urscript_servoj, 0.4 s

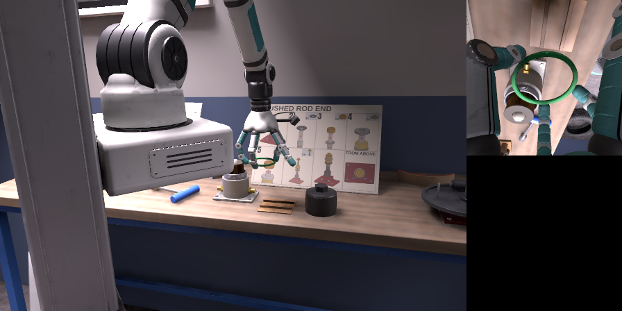R joints -36 37 108 0 35 -142, 472 302 960, 0 -1 -100, -100 3 0, 80, tips 0 -47 147, 108 -35 134, 28 39 147, -28 39 147, -109 -36 133. Torso joints 798. Camera -113 -629 1268, 45 86 -26, 88 -47 -4
servoj([-0.6328, 0.6529, 1.8792, -0.0078, 0.6093, -2.4706])
rq_move(126)
set_thumb([0.000, -0.047, 0.147])
set_index([0.108, -0.035, 0.134])
set_middle([0.028, 0.039, 0.147])
set_ring([-0.028, 0.039, 0.147])
set_little([-0.109, -0.036, 0.133])
set_torso([0.798])

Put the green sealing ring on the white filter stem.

servoj([-0.7796, 0.6657, 1.8033, -0.0036, 0.6732, -2.3485])
rq_move(127)
set_index([0.111, -0.036, 0.130])
set_ring([-0.028, 0.038, 0.147])
set_little([-0.111, -0.036, 0.131])
